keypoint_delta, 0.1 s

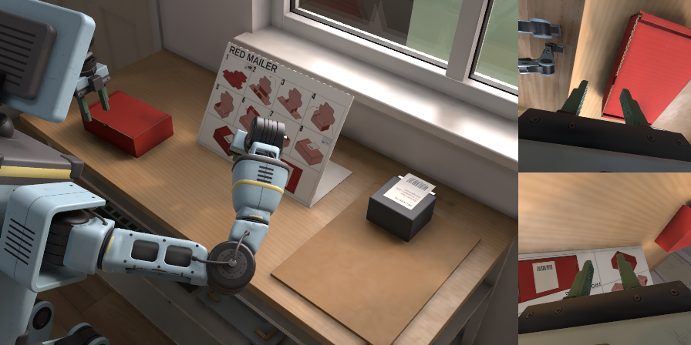R -38 912 1145, -24 79 56, -92 -37 11, 39. L -450 886 1329, 8 100 -6, 59 0 81, 54. Base. Camera 1009, 0 64 77, 100 0 0

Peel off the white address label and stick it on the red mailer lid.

R501501500 L500500500 B490480512
